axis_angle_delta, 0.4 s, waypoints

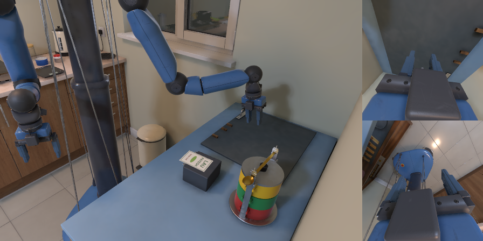R 270 -170 139, 0 0 -100, 0 -100 0, 94. L 245 708 143, 10 18 -98, -83 -52 -18, 40. Base. Camera 1035 115 716, -81 25 -53, 28 96 3

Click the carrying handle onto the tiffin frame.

right position: 0.0 0.0 0.0
left position: -9.2 4.4 -0.1; rotation: 0.97 0.08 0.21 4.3
base: 0.0 0.0 0.0
